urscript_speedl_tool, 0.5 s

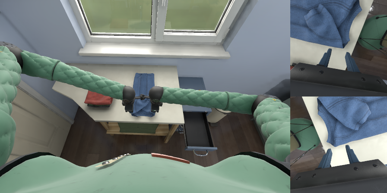R 61 772 389, -1 100 9, 6 -9 99, 44. L -95 774 390, 1 100 9, -3 9 -100, 44. Base. Head 0 57. Camera 1637, 0 85 53, 100 0 0

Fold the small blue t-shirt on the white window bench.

speedl(in_tool([0.004, -0.010, 0.005, 0.00, -0.02, -0.02]), a=5) # right
rq_move(153) # right
speedl(in_tool([-0.001, 0.004, 0.004, 0.00, 0.00, 0.02]), a=5) # left
rq_move(152) # left
set_base([0.000, 0.000, 0.000])
set_head([0.00, 0.00])
